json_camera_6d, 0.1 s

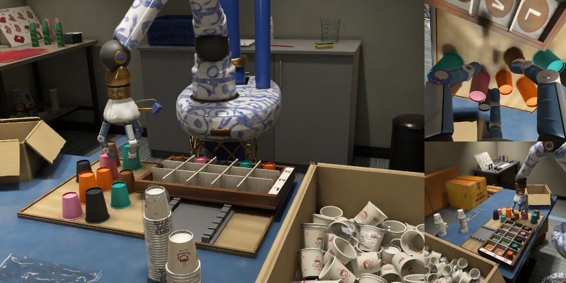R -223 29 1258, 5 94 33, -51 30 -80, 54, tips 0 -35 147, 30 17 147, -30 18 146. Base. Camera 546, -4 -94 -34
{"arm": {"position": [-0.223, 0.029, 1.258], "rotation": [0.857, 0.132, -0.498, -0.514, 0.304, -0.802], "gripper": 0.054, "thumb": [0.000, -0.035, 0.147], "index": [0.030, 0.017, 0.147], "middle": [-0.030, 0.018, 0.146]}, "base": [0.000, 0.000, 0.000]}

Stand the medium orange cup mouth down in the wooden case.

{"arm": {"position": [-0.264, 0.040, 1.244], "rotation": [0.868, 0.131, -0.478, -0.494, 0.314, -0.811], "gripper": 0.054, "thumb": [0.000, -0.035, 0.147], "index": [0.030, 0.017, 0.146], "middle": [-0.031, 0.018, 0.146]}, "base": [0.000, 0.000, 0.000]}
